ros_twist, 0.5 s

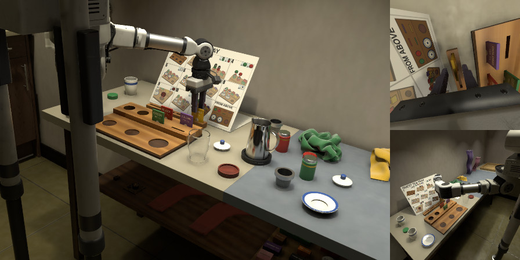R 802 46 74, -1 0 -100, -100 0 1, 34. Base. Camera -326 -719 611, 75 51 -42, 59 -80 7

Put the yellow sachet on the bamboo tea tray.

twist: {linear: {x: 0.000, y: 0.000, z: -0.023}, angular: {x: 0.00, y: 0.00, z: 0.00}}
gripper: {position: 0.000}
cmd_vel: {linear: {x: 0.000, y: 0.000}, angular: {z: 0.000}}
